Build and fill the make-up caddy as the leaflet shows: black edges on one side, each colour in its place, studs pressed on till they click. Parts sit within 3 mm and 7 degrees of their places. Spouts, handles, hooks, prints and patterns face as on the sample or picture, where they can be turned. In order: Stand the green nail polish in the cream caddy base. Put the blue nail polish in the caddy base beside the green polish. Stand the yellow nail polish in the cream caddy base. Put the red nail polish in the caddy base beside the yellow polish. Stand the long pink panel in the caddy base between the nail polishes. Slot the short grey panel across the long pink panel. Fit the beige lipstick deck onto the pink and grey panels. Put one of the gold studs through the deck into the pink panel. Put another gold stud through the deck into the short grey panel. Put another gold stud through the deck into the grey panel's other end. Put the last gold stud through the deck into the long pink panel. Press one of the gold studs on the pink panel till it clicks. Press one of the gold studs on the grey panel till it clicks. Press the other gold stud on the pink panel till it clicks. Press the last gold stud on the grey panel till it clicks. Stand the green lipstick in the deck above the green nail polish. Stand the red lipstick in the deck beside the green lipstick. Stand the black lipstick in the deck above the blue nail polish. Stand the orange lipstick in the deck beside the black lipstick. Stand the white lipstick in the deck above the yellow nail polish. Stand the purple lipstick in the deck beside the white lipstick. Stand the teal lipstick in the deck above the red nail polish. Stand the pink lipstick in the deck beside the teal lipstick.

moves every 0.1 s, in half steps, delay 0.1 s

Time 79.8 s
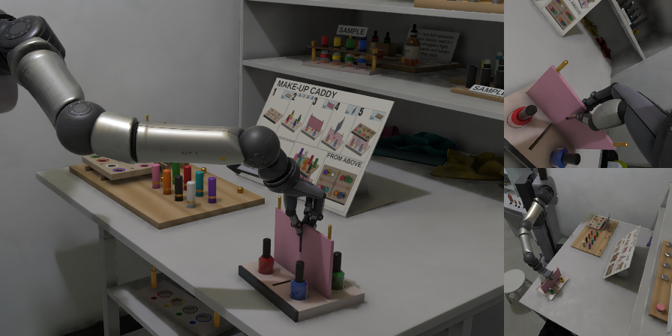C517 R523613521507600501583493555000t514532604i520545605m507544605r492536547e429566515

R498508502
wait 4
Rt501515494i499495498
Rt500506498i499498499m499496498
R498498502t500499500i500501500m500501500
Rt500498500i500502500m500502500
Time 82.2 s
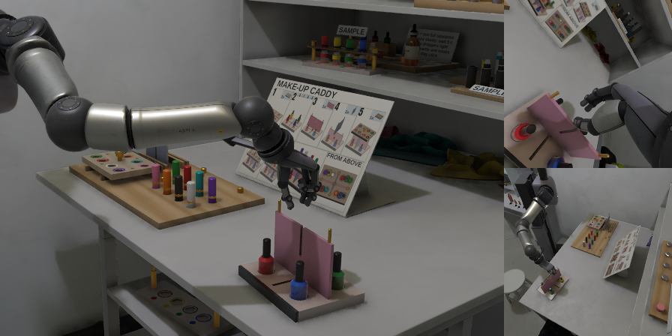C517 R519600532507600501583494556014t513527603i520554605m505554604r492534554e424563510

R441468634t499496501i500501500m500501501r500500501e485496491
R441470636i501500501e494496496
R441472636r500500501
R439474636
R439478636
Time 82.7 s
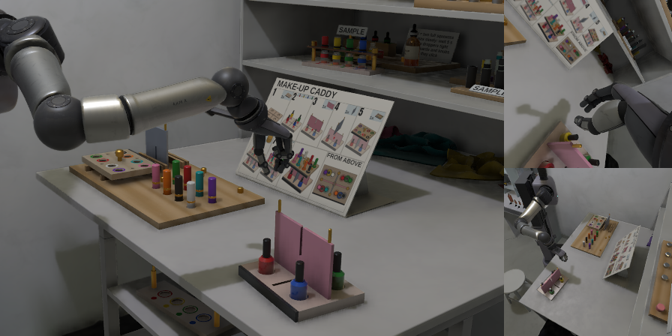C517 R508593559506600501582494557017t512525604i520554606m506554605r492534555e422562509

R437480636502498502500
R437484636e541488519
R435486636e550490527
R435486634
R435486634502498500500
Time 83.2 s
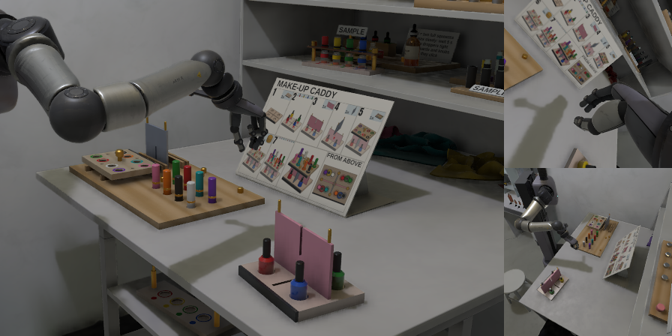C517 R495590586506600501582495557017t512524604i520554606m506554605r492534555e431559513

R433488634
R433492634
R431496632
R431500632
R429502632500498502500
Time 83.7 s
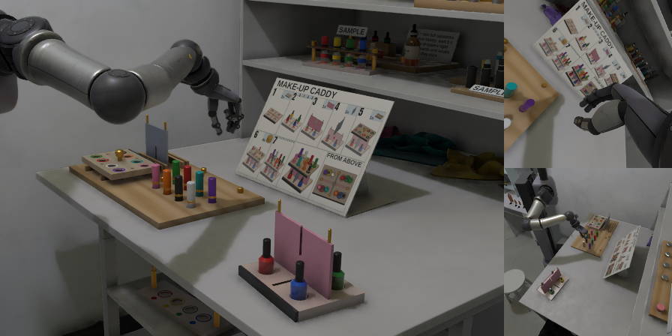C517 R482588613505600502581494558017t512524604i520554606m506554605r492534555e447550527

R429504630
R427506629
R427506629
R425508629502498500500
R425510629
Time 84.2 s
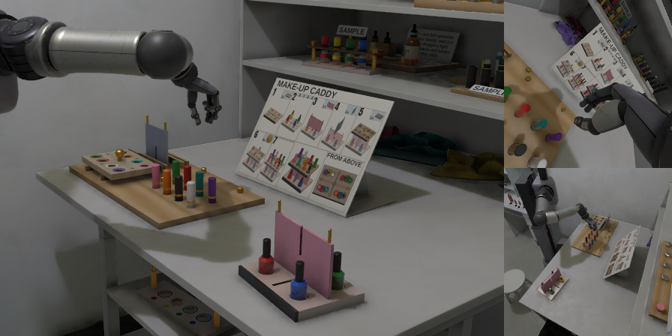C517 R468589639505600502581495559017t512524604i520554606m506554605r492534555e460534554

R423514629
R423516629
R421520627
R421522627502498502500e466492650
R419524625e456506643
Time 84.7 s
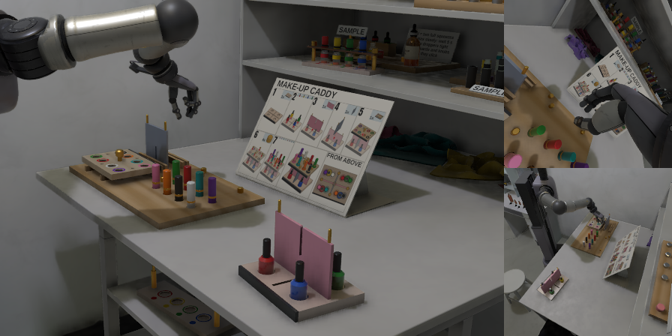C517 R453593665505600502581495559017t512524604i520554606m506554605r492534555e458526586

R420524623e447516637
R424530617e441524624
R431536608
R449540579502498500500
R467538548
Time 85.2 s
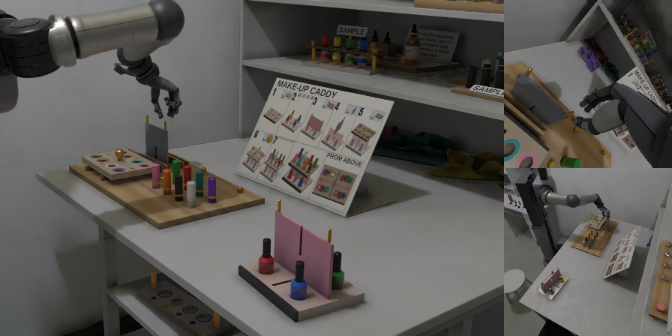C517 R439599689504600502580496560017t512524604i520554606m506554605r492534555e447530611

R483528521
R493516508
hold
R498502500
hold
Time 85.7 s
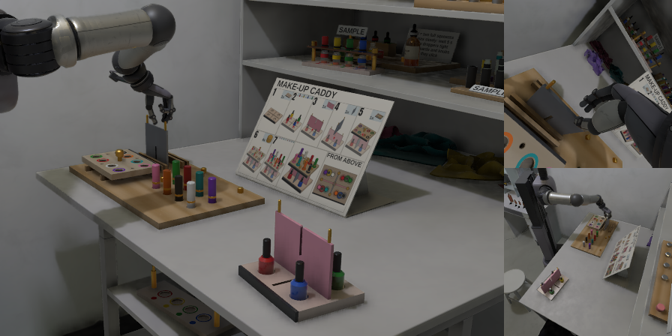C517 R436604694503600503580496560017t512524604i520554606m506554605r492534555e445532614

hold
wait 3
R498498496
hold
hold
hold
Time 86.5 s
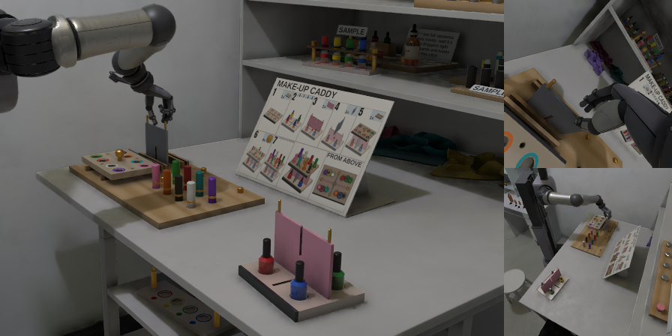C517 R436604693504600503580495560017t512524604i520554606m506554605r492534555e445532614

hold
R496516500
R496532500i500498499
R496544498t501505499i499496499m500498499
R496544500t500503500i500496500m500497500
R498530500t500504500i500496500m500496500
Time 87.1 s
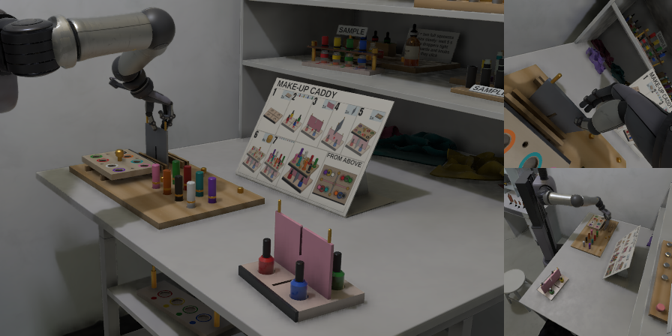C517 R436610693504600503580495560012t513527604i520551605m505553604r492534555e445535615

R498518500i500496501m500496501
R498508498t500503500i500495500m500496500
Rt500503500i500495500m500495500
Rt500503500i500494499m500495500
Rt500500501i500498499m500495500
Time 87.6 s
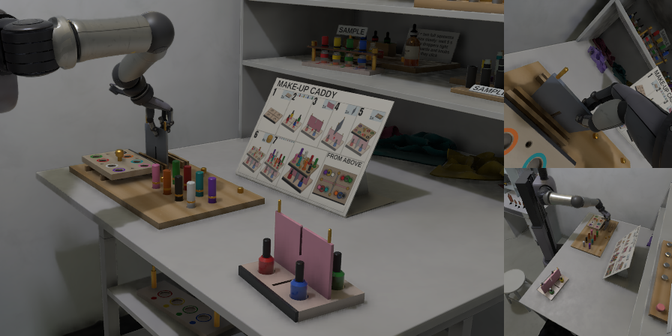C517 R436613693504600503580495560004t513530604i520546606m506547605r492534555e444536615

Rm500497500
Rt501508497i499496498m499498498r500500499
Rt502517494i498493498m499496497r500500498
Rt502521491i497491497m499493496
R498490500i497490496m500492496r500500497
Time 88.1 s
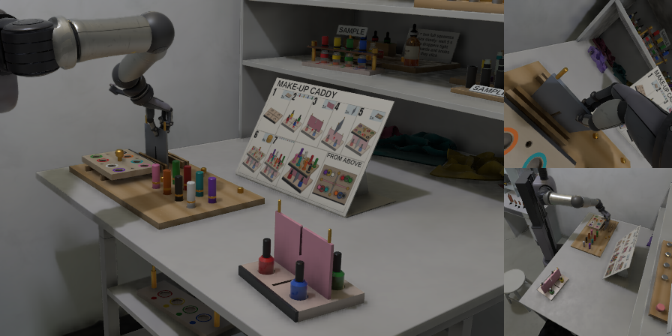C517 R436613693504600503580495560001t513531604i520545606m505545605r492534554e444536615

R498474500i498489495
R498454498m499491495r500500498e509484489
R501438492500502500500i498490496r500500498
R510430477500506500500r500500498
R523426453500514500500
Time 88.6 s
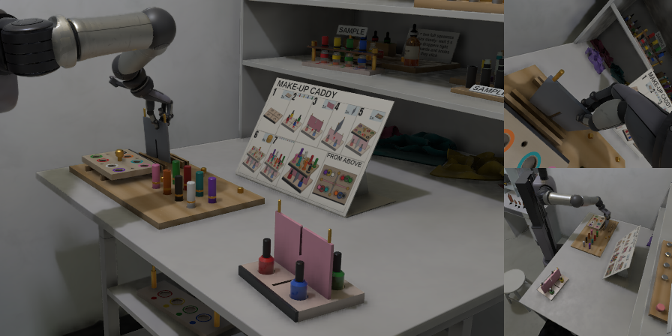C517 R437604692504600503580495559001t512531604i521544605m504545605r492534551e446532613

R539430424500522500500m500492496r500500498
R553438401500528500500
R560446386498532500500e549472403
R564450378498534500500r500501498e545480395
R565452374498536500500e542488389
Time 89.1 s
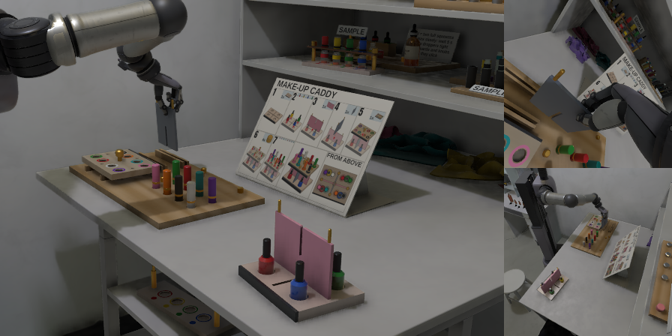C517 R447592673504600502590495544001t512531604i520544605m504545605r492534549e455525597

R565454374500536500500
R565458374500536500500
R565460372500538500500r499501499
R565464370498538500500
R563466370498538500500
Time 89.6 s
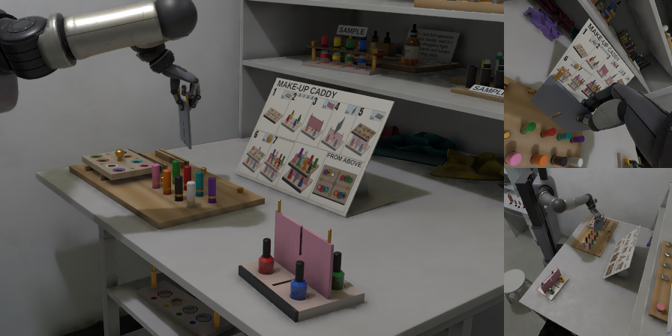C517 R460584651504600502597495522001t512531604i520544605m504545605r491535547e460524577

R563470370498538500500
R563470370498538500500
R563472368498538500500
R563472368498538500500
R563476368500538500500
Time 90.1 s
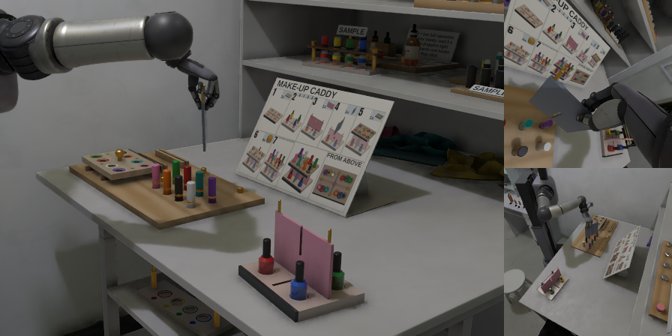C517 R474578621504600500600496493001t512531604i520544605m504545605r491536547e459534547

R563478368500538500500
R561480366498538500500
R561484366498538500500e451570425
R559486364498538500500
R559490364498538500500e448546438
